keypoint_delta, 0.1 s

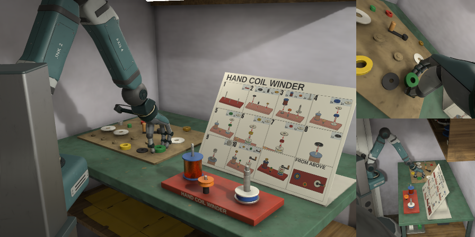R -81 471 1250, 0 100 0, 62 1 79, 44, tips 15 16 125, 24 76 126, 6 75 125. Base. Camera 495, -1 29 96, 100 4 0

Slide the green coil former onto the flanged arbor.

R500499500506501508494501492t500506500i500493500m500494500
